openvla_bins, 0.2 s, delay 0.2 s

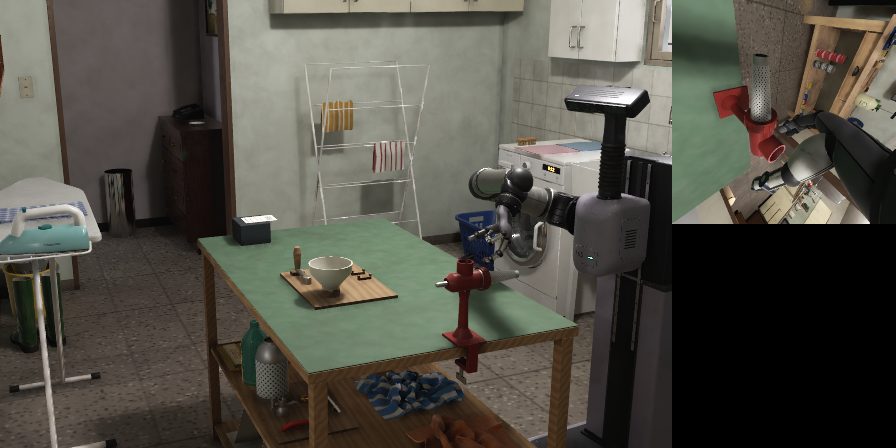R 354 61 1955, -81 58 13, 33 62 -71, 70, tips 13 -3 105, 20 76 106, 6 81 106, -9 34 55. Base. Camera 784, -1 -97 -26

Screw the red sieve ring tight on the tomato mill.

127 139 132 139 127 131 227 128 128 128 128 129 128 128 128 128 128 128 128 128 128 128
